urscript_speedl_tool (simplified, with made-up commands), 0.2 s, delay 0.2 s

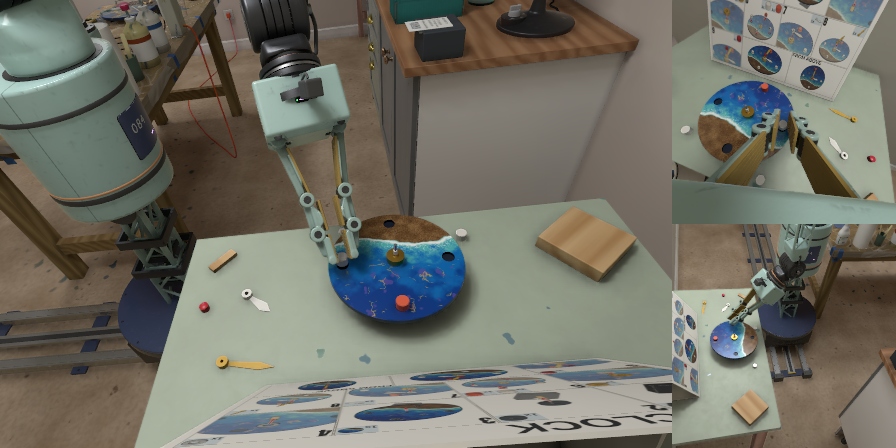R -39 406 367, 20 71 -68, -96 0 -28, 16. Camera 493, -7 70 71, 99 11 0

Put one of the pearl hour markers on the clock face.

speedl(in_tool([-0.009, -0.001, 0.010, 0.02, 0.00, 0.02]), a=5)
rq_move(236)
